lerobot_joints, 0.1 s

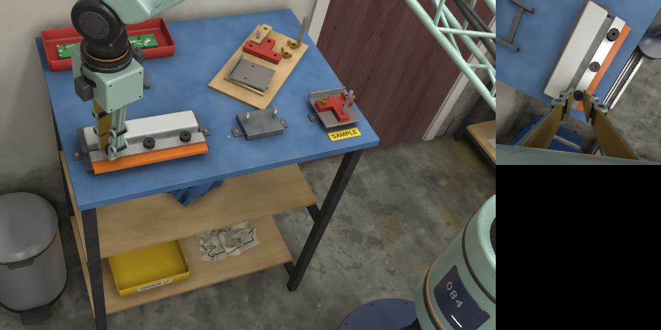R joints 36 49 84 0 47 124, 754 -523 950, 0 0 -100, -34 94 -1, 25. Torso joints 154. Camera 911 261 1869, -35 -54 -76, -91 37 15
{"j1.pos": 35.8, "j2.pos": 48.8, "j3.pos": 84.4, "j4.pos": -0.2, "j5.pos": 46.6, "j6.pos": 124.5, "grip.pos": 14, "t1.pos": 154.3}

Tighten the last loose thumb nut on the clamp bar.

{"j1.pos": 35.8, "j2.pos": 48.8, "j3.pos": 84.4, "j4.pos": -0.3, "j5.pos": 46.7, "j6.pos": 145.4, "grip.pos": 10, "t1.pos": 154.4}
